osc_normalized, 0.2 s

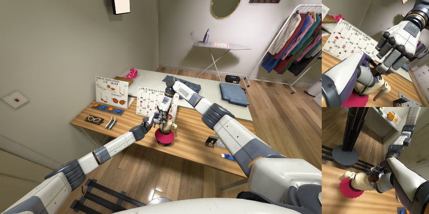R 583 -109 334, 0 0 -100, -76 65 0, 21, tips 15 28 124, 24 65 125, 7 64 125, -10 40 64, -21 40 58. L 583 -101 302, 8 -93 -34, -100 -9 0, 19, tips 16 -24 124, 15 -70 125, 6 -45 63, -10 -43 56, -22 -42 51. Base. Head -8 46. Camera 130 -11 894, 69 -10 -72, -14 -99 0

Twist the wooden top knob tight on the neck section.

[0.000, 0.000, 0.000, 0.000, 0.000, -0.167, 0.87, 0.000, 0.000, 0.000, -0.001, -0.007, -0.004, -0.005, -0.007, -0.005, 0.000, 0.000, -0.016, 0.000, 0.000, -0.009, 0.000, 0.000, 0.000, 0.000, 0.000, 0.000, 0.93, 0.000, 0.000, 0.000, 0.000, 0.000, 0.000, 0.000, 0.000, 0.000, 0.000, 0.000, 0.000, 0.000, 0.000, 0.000, 0.000, 0.000, 0.000, 0.000, 0.000]
